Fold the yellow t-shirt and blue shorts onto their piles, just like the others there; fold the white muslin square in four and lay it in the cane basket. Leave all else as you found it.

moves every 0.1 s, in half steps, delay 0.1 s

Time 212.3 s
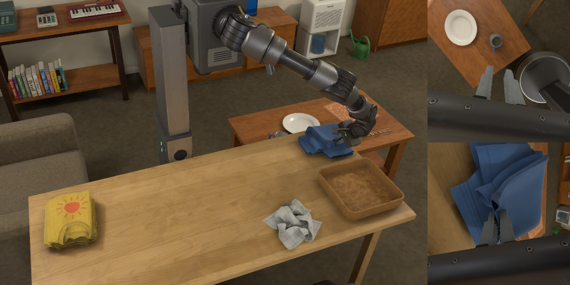C541 R635801609479583552470444577007e605696558 L571773709526597500452513413020e486752698

R500506484494500497500
R500506486494500499500
R502504488494500499500
R503502492
hold
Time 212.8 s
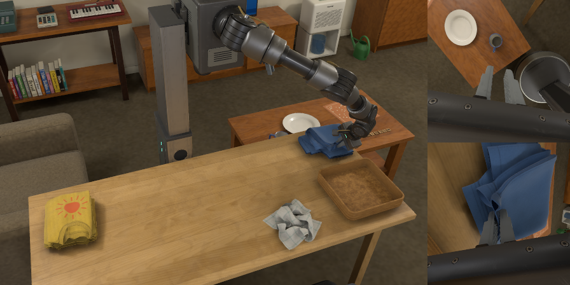C541 R636802606481586548469448580007e605695557 L571773709526597500452513413020e486752698

hold
hold
R498500500500500500508
hold
hold
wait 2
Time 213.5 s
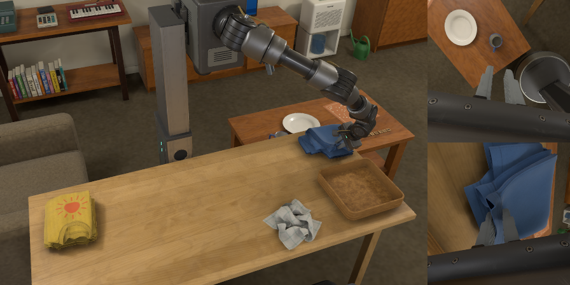C541 R636803606481586548469448580015e605695557 L571773709526597500452513413020e486752698

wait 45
R500500500500500500507
hold
hold
hold
hold
hold
hold
R503496492
R509494481498500498500
R514490470
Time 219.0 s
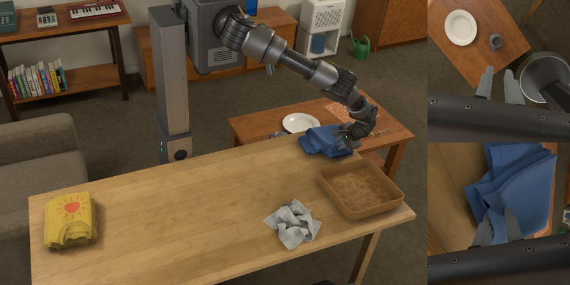C541 R636802605481586548469448580022e605695557 L571773709526597500452513413020e486752698

R515486468
R510482469496500499500
R504478472494500497500
R499470476490500497500
R497462477486502496500
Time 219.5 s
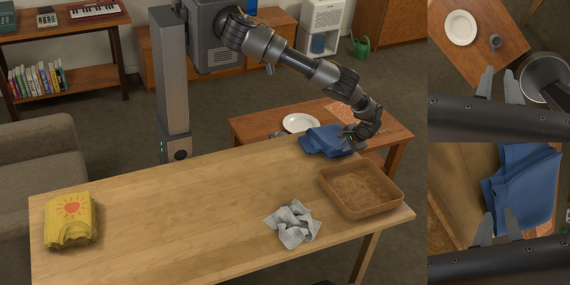C541 R639799598482587546468451581022e605691553 L571773709526597500452513413020e486752698

R493456479482504495500
R487456480480504495500
R482458481483504493500
R480464483485506494500e500454472
R474468484485508494500
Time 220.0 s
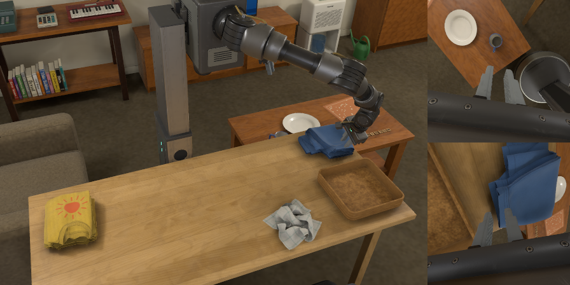C541 R637788592488594533469465588022e606678544 L571773709526597500452513413020e486752698

R469470490487510492500
R463472493489510492500
R460476494489510492500
R460480496491508493500e486498472
R458484498491508495500e486502474
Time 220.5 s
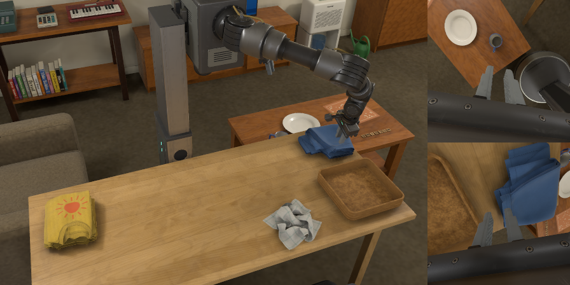C541 R629781589497597523474477594022e604670536 L570773709526597500452513413020e487752698

R458488498491506495500
R464488501493506495500
R474492500494504497500
R486496500
R496500501
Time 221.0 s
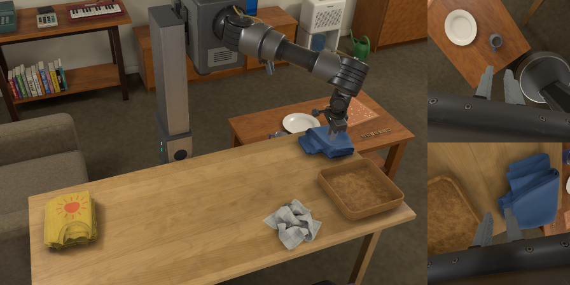C541 R619778589503599516479485597022e602670532 L570773709526597500452513413020e486752698

R500502500500500500500
hold
R500500500
hold
B500500496
B500500490
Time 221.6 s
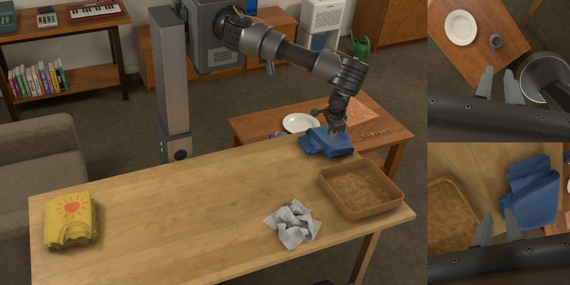C541 R619778589503599516479485597022e602670532 L571773709526597500452513413020e486752698

B500500482
B500500475
R498500498 B500500468
L500500498 B500500462
B500500456
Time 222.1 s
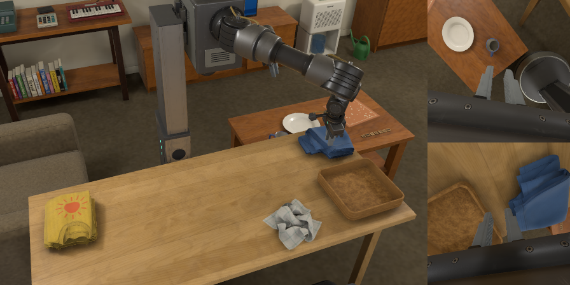C541 R615778579505599516486485598022e594670523 L576773702526597498446513417020e491752698

B500500450
R498500498 B500500445
L500498498 B500500440
B500500435
B500500429
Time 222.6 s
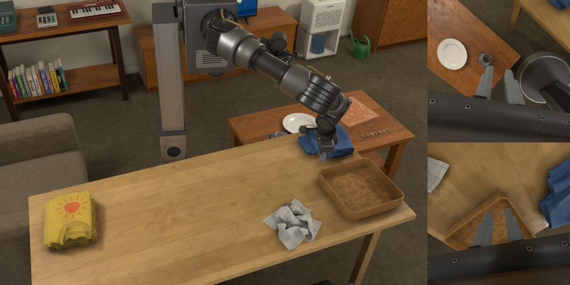C541 R602778554507599514505485599022e571670503 L587773682525597493431513429020e504752695

B500500426
B500500423
R500498500500502500500 B500500420
B500500418
B500500416
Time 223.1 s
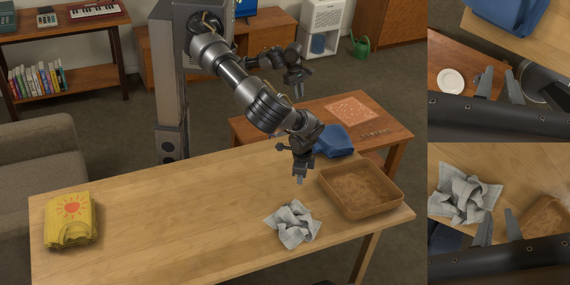C541 R575778524511599512533485593022e531670483 L597773651522597487414513451020e520752686

R498500500 B500500414
B500500414
B500500414
B500500415
L500500500 B500500416
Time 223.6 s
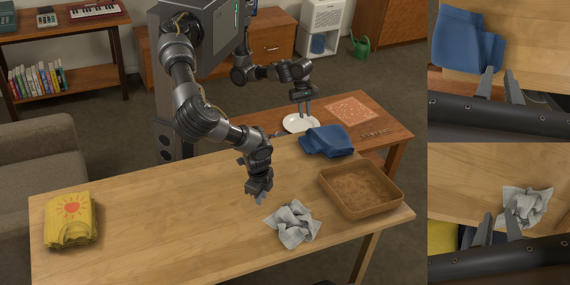C541 R536778499514599508561485578022e482670475 L597773614517597481403513480020e535752671

B500500418
B500500421
B500500424
L500500502 B500500429
B500500431
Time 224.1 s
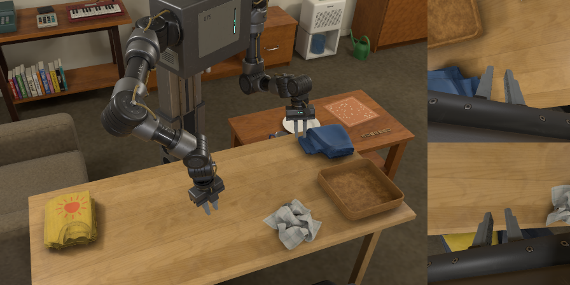C541 R494778489516599503581485556022e435670482 L586773580510597476401513510020e544752653

B500500435
B500500440
R502500500 B500500447
B500500453
L502500502 B500500459
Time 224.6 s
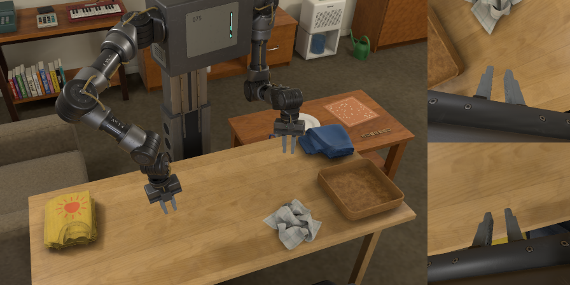C541 R460778490516599499592485536022e401670497 L570773557504597475407513533020e547752638

B500500465
R502498500 B500500471
R502498500500498500500 L502500500 B500500478
B500500485
R504500501 L502500500 B500500492
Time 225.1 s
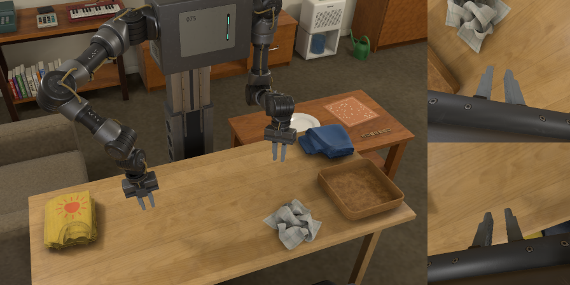C541 R442778494516599497596485524022e384670508 L560773547501597474411513544020e547752630

hold
R502500500
hold
hold
hold
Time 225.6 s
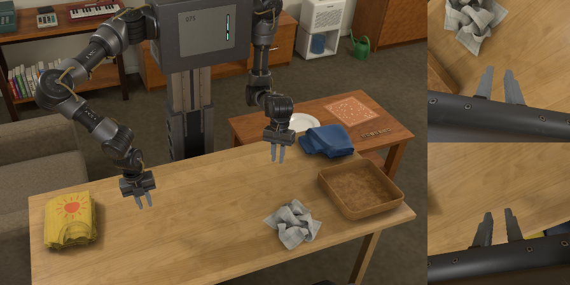C541 R441778494516599497596485524022e383670509 L559773546501597474412513546020e547752629

B500500511
B500500529
R506500501 L504500501 B500500546
R508498499 B500500553
L506502503 B500500551
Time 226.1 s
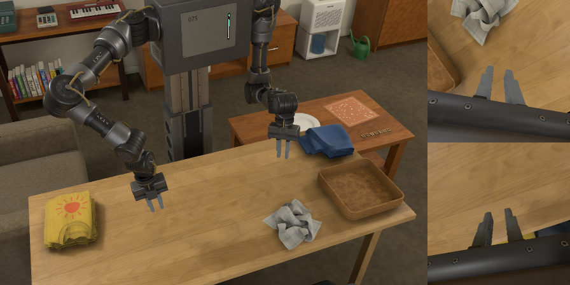C541 R454778491517599499593485533022e393670502 L567772553503597474408513537020e547752634

L500500502 B500500539
R496500501 B500500521
hold
R492502501 L496498497
R496500499 L498500498
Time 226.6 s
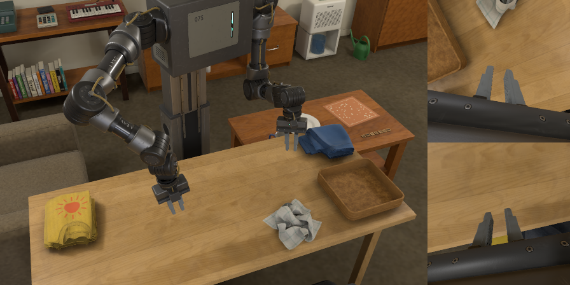C541 R468778489516599500590485541022e409670493 L574773562506597475405513528020e546752642

hold
R504498501
hold
hold
hold
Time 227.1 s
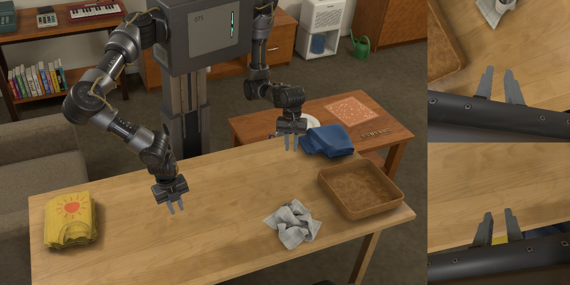C541 R468777489516599500590485541022e408670493 L574773562506597475405513528020e546752642

R518500505500504502500 L502502498502508500500
R537500511502510502500 L505506495502516498503
R552500516501512504500 L507508493504520499500
R556502516501514504503 L509510491504522499500
R558504516501516506500 L507510491505524497500
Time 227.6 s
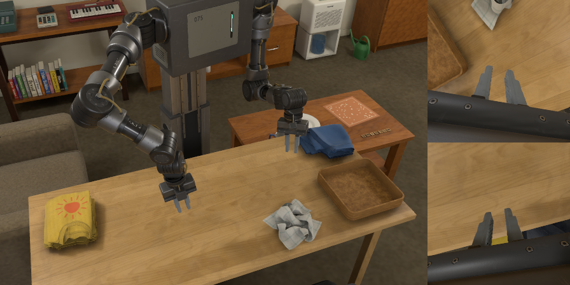C541 R475778491514599500593487535022e414671492 L575774561504597477409513539023e545752640

R560506519501516506504 L507510491505528497500
R566506520501516506500 L507510491505530497500
R568506520501518506500 L510510489507530497504
R570508518501520506500e587512500 L512512490507530497500
R574510521501520506500e588514505 L512512490507532497500
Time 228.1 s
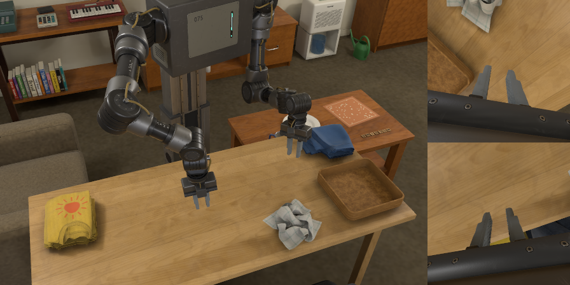C541 R491779496509600499597491521026e433675490 L577777558501598481422513561027e544751635

R574512521501520506500e592516509 L510514489507534497500
R574514521501520506503e589518515 L510514489507534497503
R574516519501520506500e588516519 L510512487507534497500
R574516519501520506500e587520525 L510512489507534497500
R572516518501520506500 L510514489507536497500
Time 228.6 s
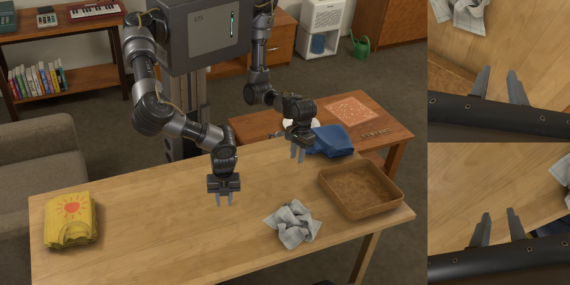C541 R510783501503600500600497503029e456679492 L580780555498599487444510582030e546749629

R570516518501518506500 L512512490507534497500
R568522518499514504500 L512512490507534497500
R567526514500510500503 L510512489505534497504
R563530513500506500500 L510514489505532497500
R561534513500506500500 L508512489505530497505
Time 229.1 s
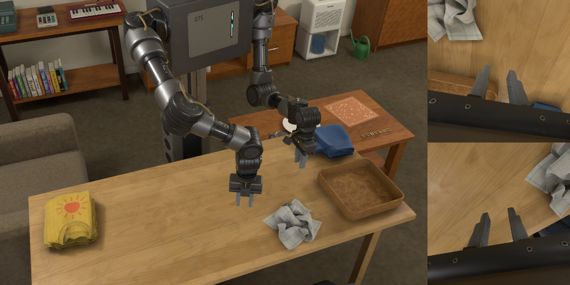C541 R528789505500600501599500490032e476685501 L583784553498600492472507596034e549748623

R557536512498506500500 L510510489507528497500
R553536512498506498500 L509510491507528497500
R549534509 L507508491505526497500
R543536508500504500503 L505508493504524499503
R539534508500506500500 L505508493504522499500
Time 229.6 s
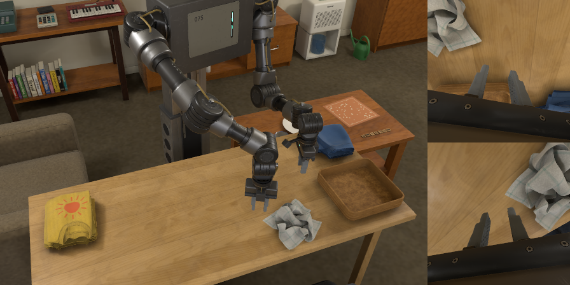C541 R542798508500600500599500485032e490693513 L585786550499600498496502600038e553746620

R535528507 L505506493502518498500
R522516503498502500500 L505504497500512498500
hold
L498500500
hold
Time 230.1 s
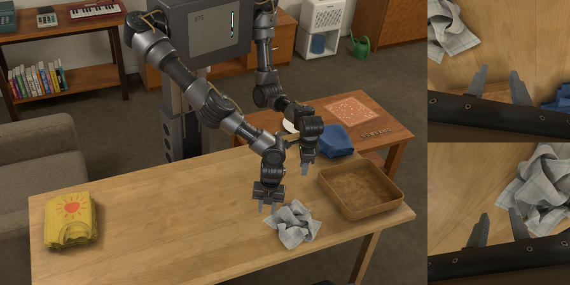C541 R548803510500600500598500483035e500698525 L586788549500600500507500600038e555745618

hold
hold
hold
hold
R500500500e495510503
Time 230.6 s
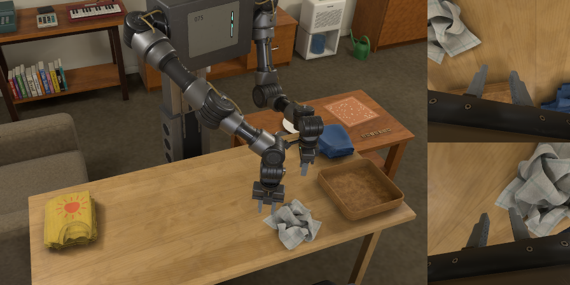C541 R548803509500600500598500483035e500698525 L586788549500600500507500600038e555745618

Re493520507
hold
Re493520507
hold
Re489520505
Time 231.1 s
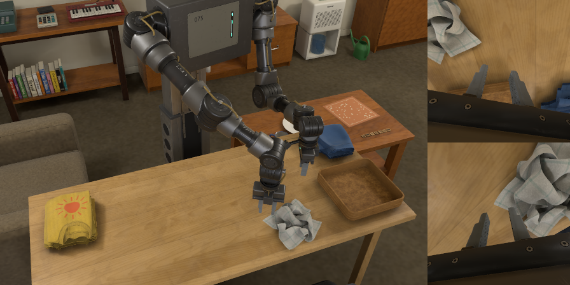C541 R548802509500600500598500482035e499701526 L586788549500600500507500600038e555746618

Re487520504
hold
Re486520502 L500500500
Re480524499
Re478528501
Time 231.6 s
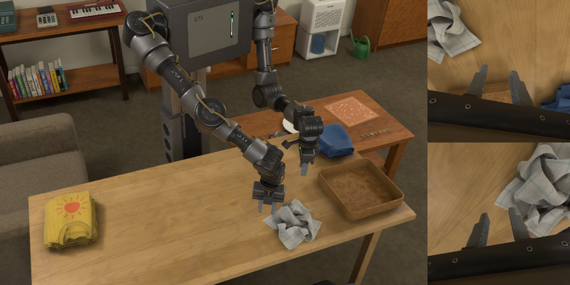C541 R548803509500600500598500483035e496706527 L586788549500600500507500600038e555745618

Re479526503
Re477528505
Re477530509
Re476534511
Re478536515
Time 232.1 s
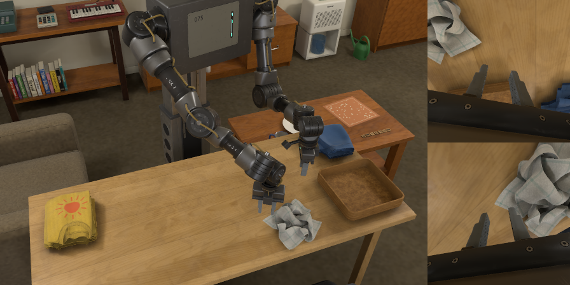C541 R548802509500600500598500483035e491713528 L586788549500600500507500600038e555745618

Re479538519
Re480536525
Re482538530
Re483538532
R500502502e485536532
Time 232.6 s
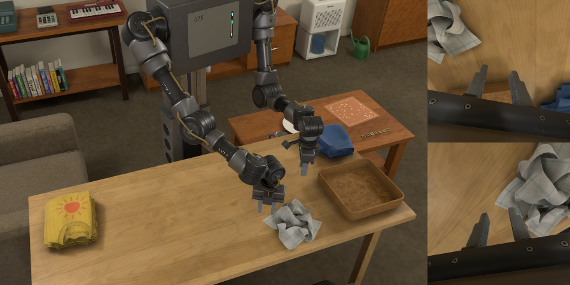C541 R548802509500600500598500483035e486722533 L586788549500600500507500600038e555745618

R500508502e491520523
R500514502e499506510
R502520500e504498501
R504524501
R504526501
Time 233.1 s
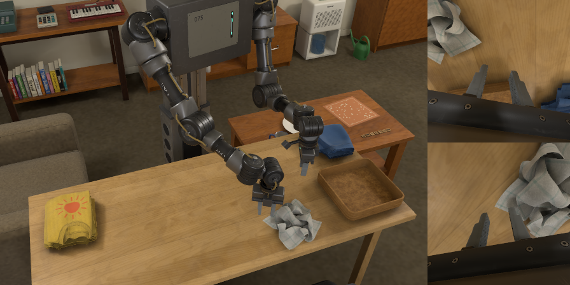C541 R548806510500600500598500482035e484726538 L586788549500600500507500600038e555745618

R504526501
R506524501
R508522501
R510518499
R512516500
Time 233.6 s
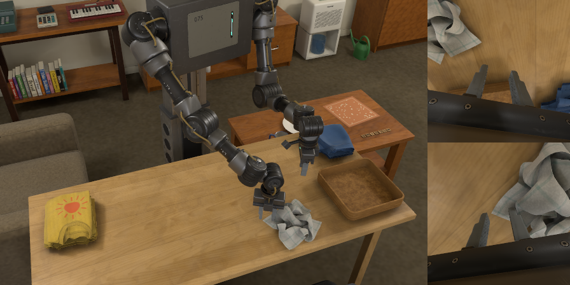C541 R549812510500600500598500482035e488723537 L586788549500600500507500600038e555745618

hold
hold
hold
hold
R500502500
